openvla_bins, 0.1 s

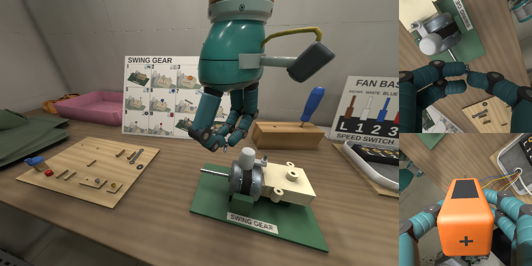R 352 -90 67, 1 85 53, 80 -32 51, 36, tips 0 -26 145, 12 26 146, -12 26 146. L 37 17 209, 0 85 53, -72 36 -59, 0, tips 0 10 129, 12 -8 131, -12 -6 130. Base. Head 5 32. Camera 286, 0 -85 -53

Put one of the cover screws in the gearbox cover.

128 128 128 128 128 128 42 128 128 128 128 128 128 128 128 128 146 129 125 128 139 135 0 128 128 128 128 128 128 128 128 128 128 128 128 128 128
